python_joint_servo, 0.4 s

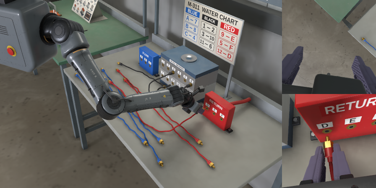R joints -31 43 41 83 -36 -22 -124, 348 -750 857, 60 -34 -72, -50 -87 0, 18. L joints 143 -3 132 71 78 61 -144, 535 396 1315, 0 0 -100, 0 -100 0, 94. Torso joints 463. Base. Camera -764 -975 1771, 72 36 -59, 44 -90 -1
right.servo_j([-0.542, 0.742, 0.717, 1.449, -0.630, -0.378, -2.157])
right.gripper.move(0.018)
left.servo_j([2.492, -0.051, 2.311, 1.245, 1.357, 1.065, -2.515])
left.gripper.move(0.094)
torso.move(0.463)
base.move(0.000, 0.000, 0.000)

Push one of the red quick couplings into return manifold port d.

right.servo_j([-0.524, 0.752, 0.700, 1.425, -0.620, -0.374, -2.161])
right.gripper.move(0.000)
